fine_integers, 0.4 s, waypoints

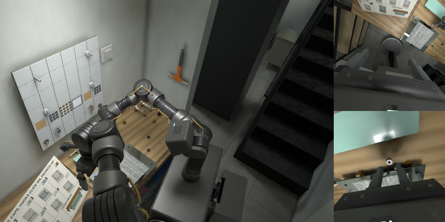R 543 -264 77, -10 3 -99, -26 -97 0, 36. L 363 134 525, 0 0 -100, 0 -100 0, 110. Base. Camera 48 507 1315, 18 -69 -70, -93 -35 12
54324,-26441,7746,-30958,4053,1674,3641,36350,13393,52452,31412,9,-4,11000,0,0,0

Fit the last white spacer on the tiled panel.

54317,-26390,3041,-30981,4070,1522,3641,36365,13373,52446,31413,9,-4,11000,-2,1,1
